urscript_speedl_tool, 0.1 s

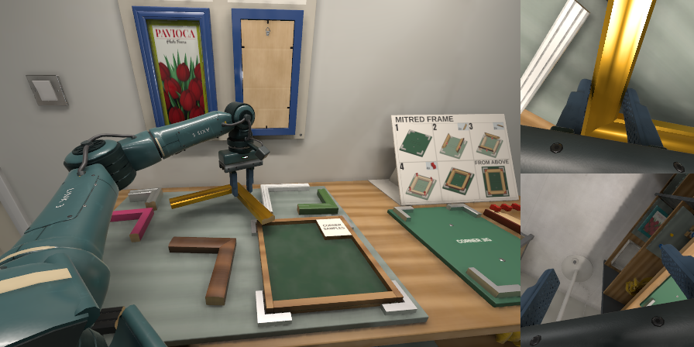R 461 30 -76, 0 100 0, -79 0 61, 110. L -52 283 526, 0 100 1, -87 0 -50, 35. Base. Head 37 24. Camera 366, 0 40 91, 100 0 0

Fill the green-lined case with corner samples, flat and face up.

speedl(in_tool([0.000, 0.000, 0.000, 0.00, 0.00, 0.00]), a=5) # right
rq_move(0) # right
speedl(in_tool([0.136, 0.053, 0.001, -0.03, 0.02, -1.58]), a=5) # left
rq_move(200) # left
set_base([0.000, 0.000, 0.00])
set_head([0.00, 0.00])
